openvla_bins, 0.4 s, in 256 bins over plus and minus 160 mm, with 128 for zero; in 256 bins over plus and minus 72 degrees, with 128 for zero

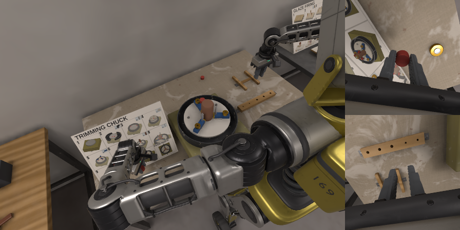R 442 -203 922, 12 58 80, -90 41 -16, 22. L -142 245 833, 11 58 81, -30 79 -53, 25. Base. Camera 895, -12 -58 -80

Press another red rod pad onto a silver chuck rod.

128 128 128 128 128 128 50 175 75 117 132 149 157 34 128 128 128
